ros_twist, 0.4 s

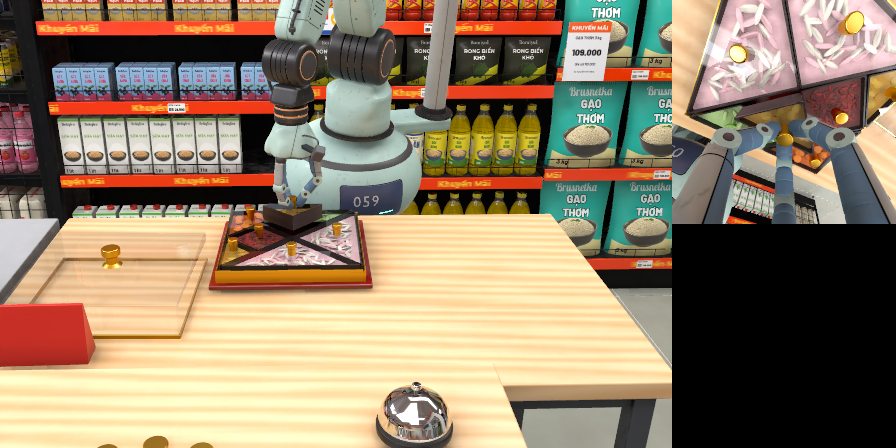R 240 -224 914, -1 0 -100, -24 -97 1, 9, tips 0 -12 146, 12 7 146, -9 6 146. Base. Camera 1453 -523 1414, -87 28 -40, 30 95 0

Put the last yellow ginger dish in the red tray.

twist: {linear: {x: 0.000, y: 0.000, z: -0.022}, angular: {x: -0.01, y: 0.01, z: 0.00}}
gripper: {position: 0.000}
thumb: {thumb_x: 0.000, thumb_y: 0.000, thumb_z: 0.000}
index: {index_x: 0.000, index_y: 0.000, index_z: 0.000}
middle: {middle_x: 0.000, middle_y: 0.000, middle_z: 0.000}
cmd_vel: {linear: {x: 0.000, y: 0.000}, angular: {z: 0.000}}
